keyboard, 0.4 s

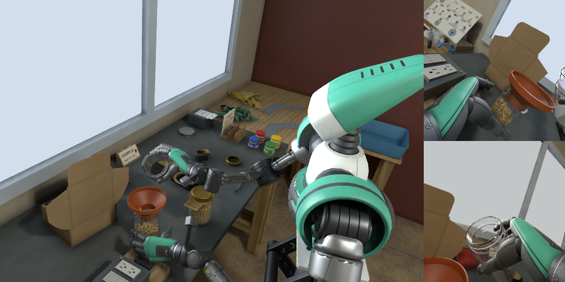R -114 645 946, -71 62 32, -37 -72 58, 85, tips 21 -5 125, 21 96 125, 4 94 126, -13 92 121, -27 90 109. L -104 774 770, -27 37 89, 96 -1 29, 96, tips 15 12 123, 21 -106 124, 4 -106 125, -13 -107 122, -28 -104 102. Base. Camera 862, 5 49 87, 99 -11 0

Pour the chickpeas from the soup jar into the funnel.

R> r17 w2 k4 q3 l1 x15 thumb 1 0 0 ring 0 -1 0
